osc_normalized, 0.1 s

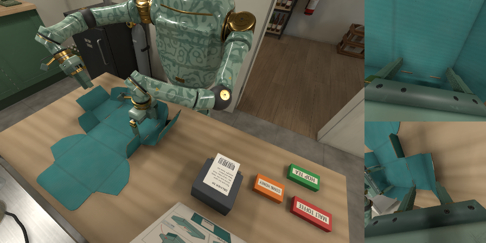R 516 -267 96, -2 50 -86, 0 -86 -50, 50. L 511 56 15, 0 -1 -100, -100 -1 0, 110. Base. Camera 829 408 550, -58 -33 -74, -52 86 2

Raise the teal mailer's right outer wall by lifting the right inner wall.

[0.001, 0.023, -0.066, 0.009, 0.003, 0.001, 0.09, 0.000, 0.000, 0.000, 0.000, 0.000, 0.000, -1.00, 0.000, 0.000, 0.000]
